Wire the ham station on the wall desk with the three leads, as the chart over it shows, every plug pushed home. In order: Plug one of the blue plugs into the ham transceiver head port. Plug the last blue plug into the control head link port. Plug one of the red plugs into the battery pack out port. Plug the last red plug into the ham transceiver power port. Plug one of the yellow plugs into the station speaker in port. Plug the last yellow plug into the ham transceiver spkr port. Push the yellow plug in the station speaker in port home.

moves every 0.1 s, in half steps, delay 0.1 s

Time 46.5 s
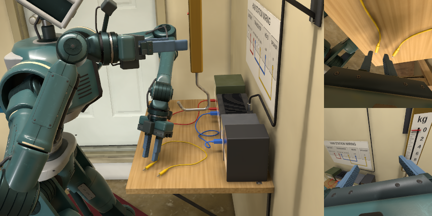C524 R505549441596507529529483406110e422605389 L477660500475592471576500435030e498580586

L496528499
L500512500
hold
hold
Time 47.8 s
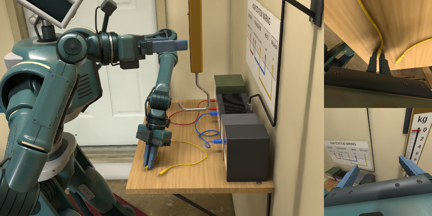C524 R505549441596507529529483406110e422605389 L476666500475592471576500435008e498584584

L517458497500554500500
L521466496502584500500
L524476495502600500500
L528482496500602500500
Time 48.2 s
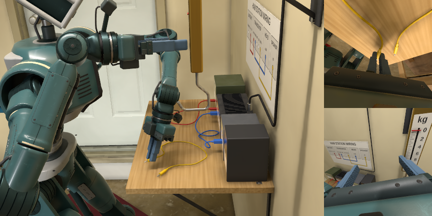C524 R505549441596507529529483406110e422605389 L479658500466592482548500412008e499584581

L531486497500602500500
L533490497500602500500
L536494495500602498500
L540494494500602498500
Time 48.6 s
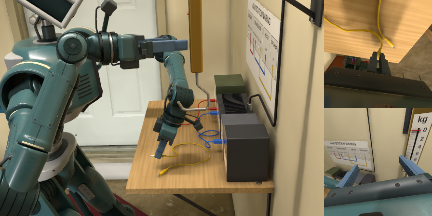C524 R505549441596507529529483406110e422605389 L486655499462592509477500403008e498586566

L542496495500602498500
L544498495500602498500
L546498494500602498500
L547498490502602500500
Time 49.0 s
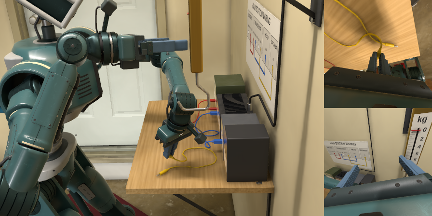C524 R505549440596507529529483406110e422605389 L495655497478592532418500443008e494585552

L548500488502602500500
L550500486500602498500
L550500484500602498500e497478495
L551502482500602500500e501474506
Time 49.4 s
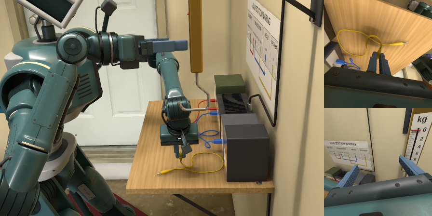C524 R505549440596507529529483406110e422605389 L505655495505592539401500513008e492583545

L549502480500602500500
L549504482500602500500
L549504480502602500500
L549504480502598500500
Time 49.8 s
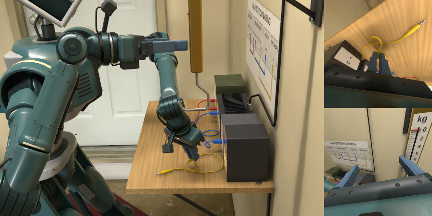C524 R505549440596507529529483406110e422605389 L514655491527592527429500570008e493578548

L545502479500590500500
L540502484500576500500
L535502489500552498500
L528502494500528498500
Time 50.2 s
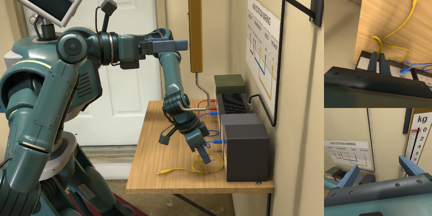C524 R505549441596507529529483406110e422605389 L524656487538592502495500600008e495577555

L517500496
L504500499500502500500
L498500500
hold
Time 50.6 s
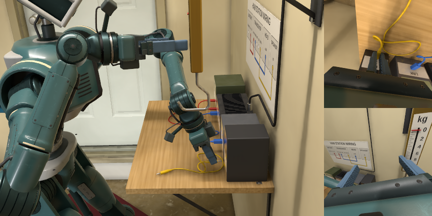C524 R505549440596507529529483406110e422605389 L528656486539592497508500600008e496578557

hold
L502500500501500504500
L506500501500502508500
L508502500500502510500
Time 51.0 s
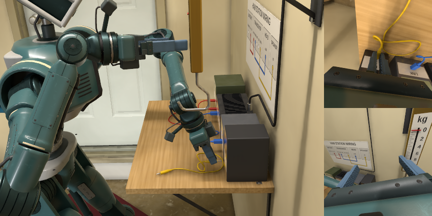C524 R505549440596507529529483406110e422605389 L528656486537593497508500600008e496578557

L510502500
L511500498
L513500499500498498500
L513500499
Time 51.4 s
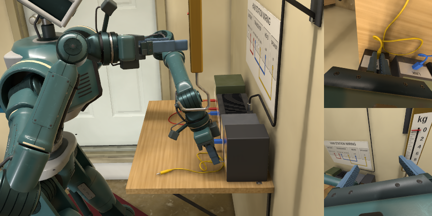C524 R505549441596507529529483406110e422605389 L531656486534594497508500600008e496579557

L512500501500500498500
L515498499
L516498499
L519500498
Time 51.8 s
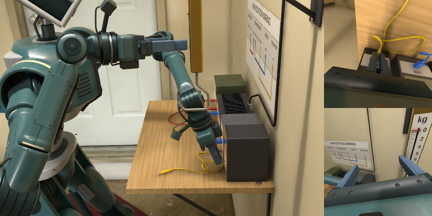C524 R504549441596506529529483406110e422605389 L533657486534594497508500600008e496580556

L519500498499500496500
L521500498
L516500499
L510498500498500498500
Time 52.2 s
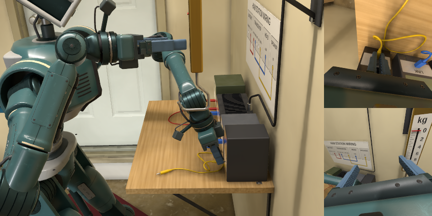C524 R504549441596506529529483406110e422605389 L534657486534594498508499600008e495581555

L500498500
L496498499500500500500
hold
hold
L496498499500500500522
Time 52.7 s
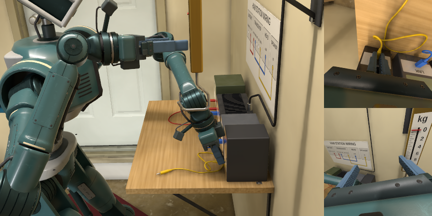C524 R505549440596507529529483406110e422605389 L534657486535594498508500600008e496580556

hold
hold
hold
hold
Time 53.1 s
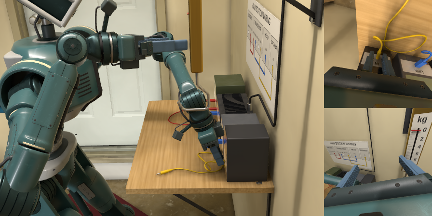C524 R505549440596506529529483406110e422605389 L533656485535594498508500600022e495580556

hold
L500500502
L491488502500496502500
L479474504500488500500
L464468507500460500500
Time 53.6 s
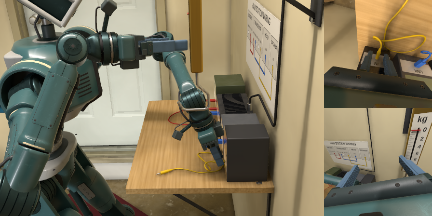C524 R505549441596507529529483406110e422605389 L533656486534594498507500600030e496580556

L452472512500426500500
L450478514500406500500
L452484514500402498500
L452490514500400498500
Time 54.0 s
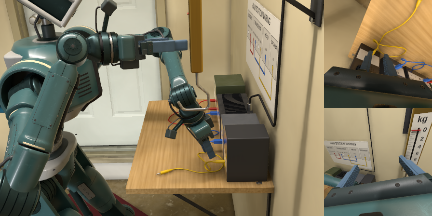C524 R505549440596506529529483406110e422605389 L524650488532594513463499593030e494575552

L452494512500400500500
L453498510500400500500
L453500510500402500500
L455502509500402500500
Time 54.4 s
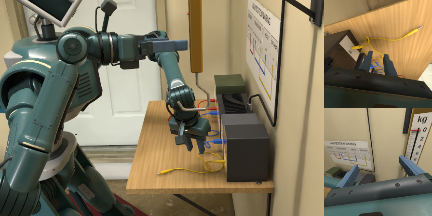C524 R505549440596507529529483406110e422605389 L515648491516593532411499545030e491577544

L456504507502402500500
L456504505502400500500
L458506503502400500500
L461508502502400500500e512510529
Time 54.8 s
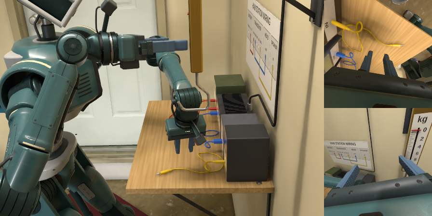C524 R505549440596507529529483406110e422605389 L505648492490593536403499475030e491581543

L463510500500402500500e516504540
L465510499500402502500
L468512497500402502500
L470514496500400502500
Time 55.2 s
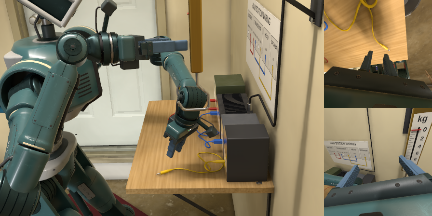C524 R505549441596507529530483406110e422605389 L497650493469592522443500418030e494582551

L474518496500400502500
L482518496500408502500
L489518496500420502500
L497520495500442502500
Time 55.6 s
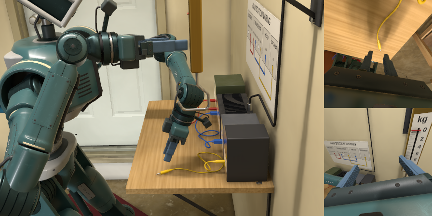C524 R505549441596506529530483406110e422605389 L492654492461592496509500400030e498584565

L503520497500464502500
L504516499500482502500
L502508500500494500500
hold
